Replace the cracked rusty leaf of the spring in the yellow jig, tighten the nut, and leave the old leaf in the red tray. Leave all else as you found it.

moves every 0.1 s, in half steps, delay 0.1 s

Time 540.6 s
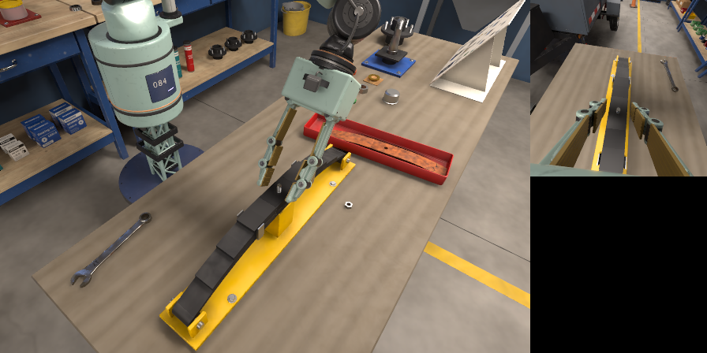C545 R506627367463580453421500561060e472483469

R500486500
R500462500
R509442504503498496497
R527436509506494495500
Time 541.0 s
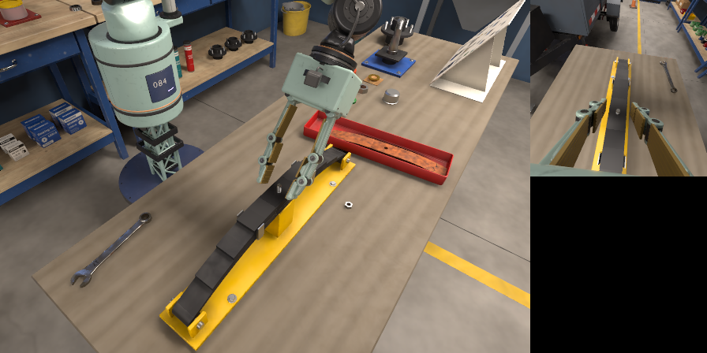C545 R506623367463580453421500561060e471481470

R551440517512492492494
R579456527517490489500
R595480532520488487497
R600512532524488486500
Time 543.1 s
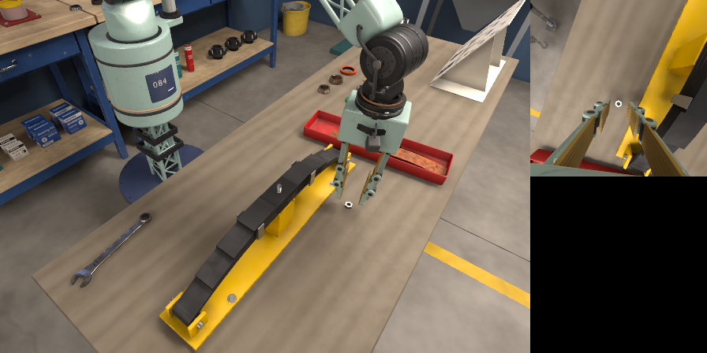C545 R551650383500600500408500538043e480506456

R500532500
R500540500
R500534500500498500500
R500518500
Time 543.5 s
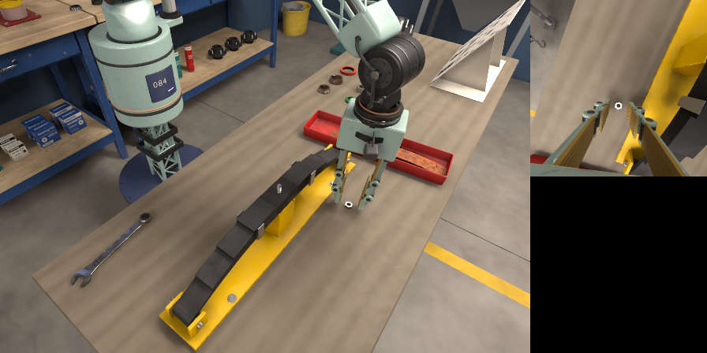C545 R551655383499600500408500538043e481509455

R500506500
hold
R500500500500500500460
R500500500500500500460
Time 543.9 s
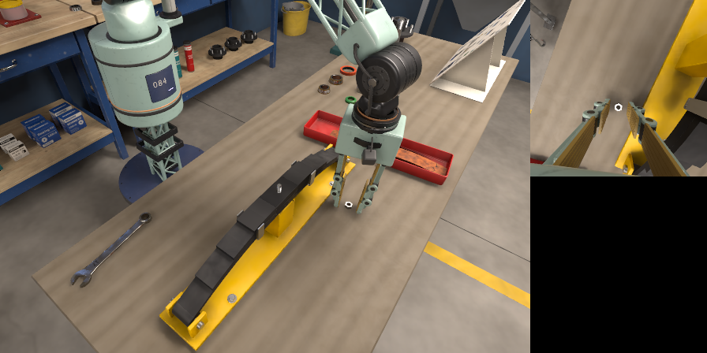C545 R551658383500600500407500537043e481510454

R500500500500500500460
R500500500
R500500500500500500469
hold
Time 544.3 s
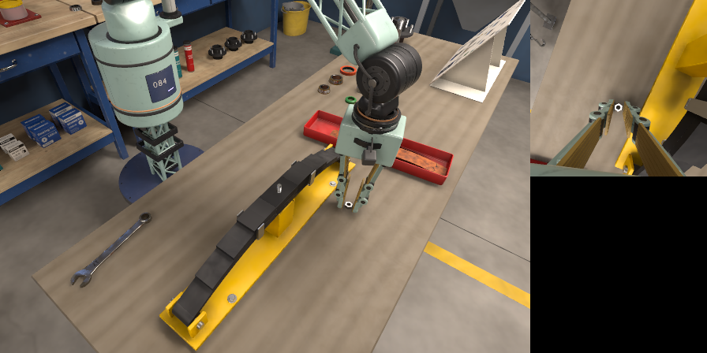C545 R551658383500600500407500537017e481510454

R500500500
hold
hold
hold
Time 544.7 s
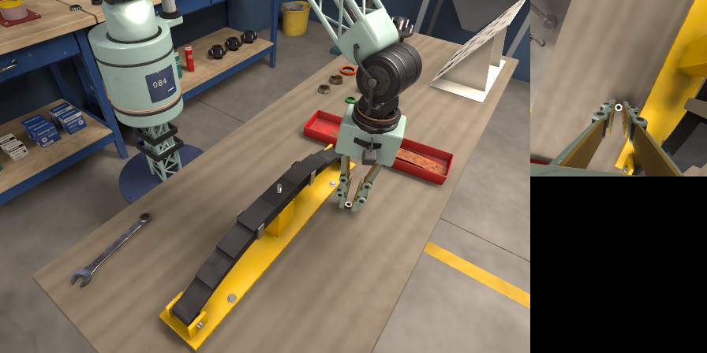C545 R551658383500600500407500537016e481510454

R500492500
R499480498
R492456497500492500500
R482436496500480500500
R467420492502474499500
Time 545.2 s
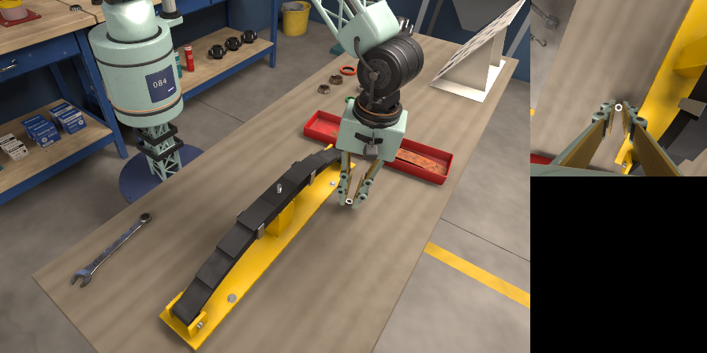C545 R551653383500600499406500535016e480507455

R456414489503474501500
R453412488503472501500
R453412488501472502500
R452412486502472504500
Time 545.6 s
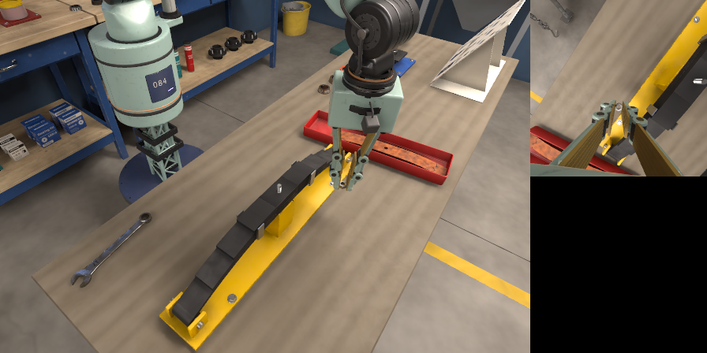C545 R542634380501600499401501515016e471494458

R451414487502472504500
R441428485502470504500
R427444481502468504500
R416468476503470501500
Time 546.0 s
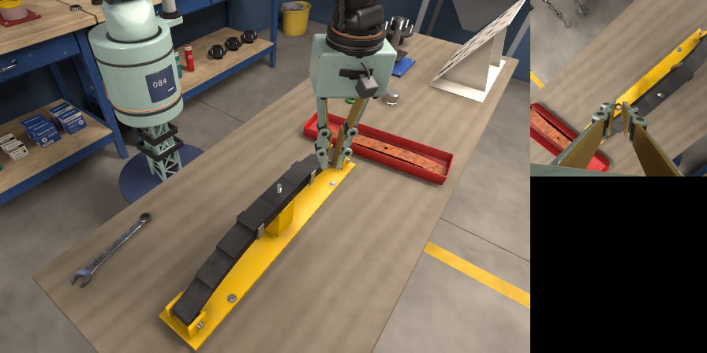C545 R530616377501600499400500492016e461482460

R409492475501472502500
R411514476501474502500
R424524478501476502500
R450530485499484503500
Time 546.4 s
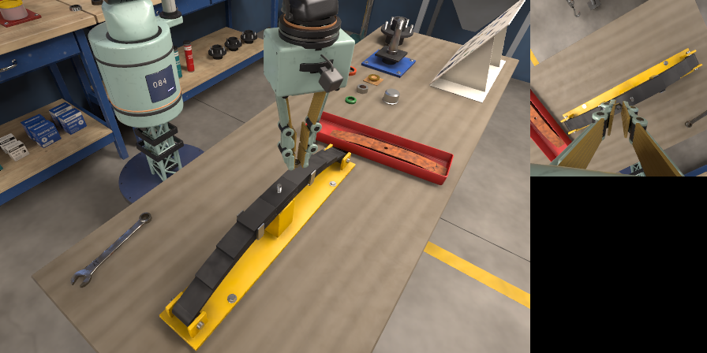C545 R513613373501600500404501472016e449476458

R477532494499492503500
R492520497
R497508499
hold
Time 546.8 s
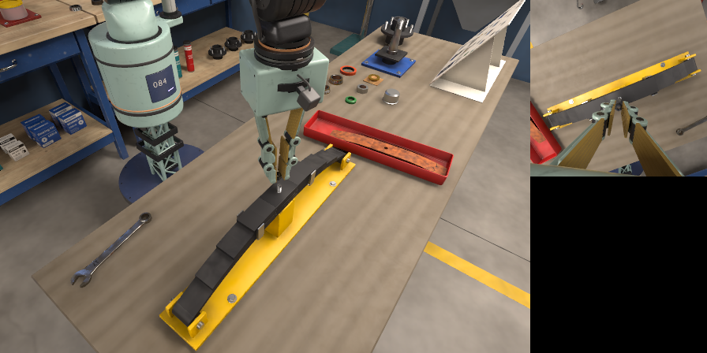C545 R504620370500600500407500462016e447477455

hold
hold
hold
hold
R504504487
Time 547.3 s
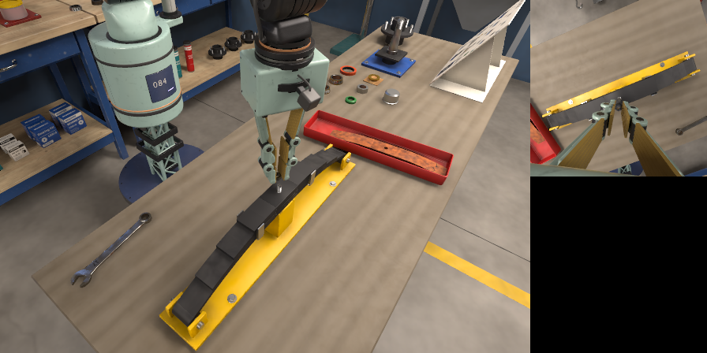C545 R504619370500600500407500463016e447477455

R509508478
R507510483
R504504494
R502506499
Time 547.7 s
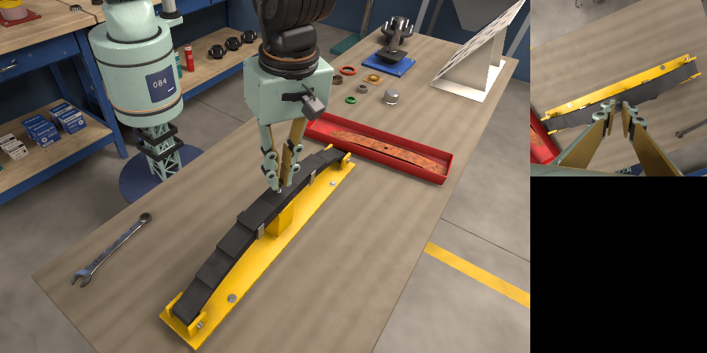C545 R505621367500600501407500463016e448480453

R500516500
R500522500
R500520500
R500514500
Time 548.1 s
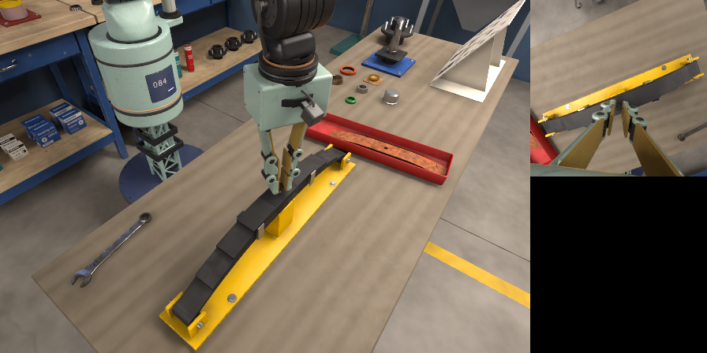C545 R505624366500600500407500463016e449481452

hold
hold
R500502500500534500500
R500504500500568500500
